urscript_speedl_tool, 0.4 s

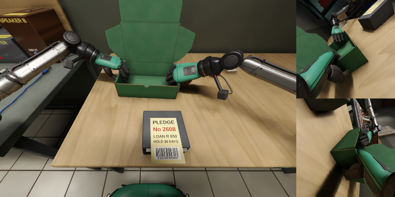R 127 311 361, -8 84 53, -100 -5 -6, 5, tips 14 41 123, 21 63 124, 4 61 125, -13 60 121, -27 63 109. L -126 306 377, 25 97 5, -97 24 7, 3, tips 17 -40 122, 23 -58 124, 5 -59 123, -13 -60 120, -28 -63 108. Base. Head 0 30. Camera 335, 0 76 65, 100 0 0

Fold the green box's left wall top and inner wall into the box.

speedl(in_tool([0.000, 0.000, 0.000, 0.00, 0.00, 0.00]), a=5) # right
rq_move(255) # right
set_thumb([0.000, 0.000, 0.000]) # right
set_index([0.000, 0.000, 0.000]) # right
set_middle([0.000, 0.000, 0.000]) # right
set_ring([0.000, 0.000, 0.000]) # right
set_little([0.000, 0.000, 0.000]) # right
speedl(in_tool([0.002, 0.001, 0.006, -0.32, -0.58, 0.09]), a=5) # left
rq_move(255) # left
set_thumb([0.000, 0.000, 0.000]) # left
set_index([0.000, 0.000, 0.000]) # left
set_middle([0.000, 0.002, -0.002]) # left
set_ring([0.001, 0.003, -0.001]) # left
set_little([0.000, 0.000, 0.000]) # left
set_base([0.000, 0.000, 0.000])
set_head([0.00, 0.00])
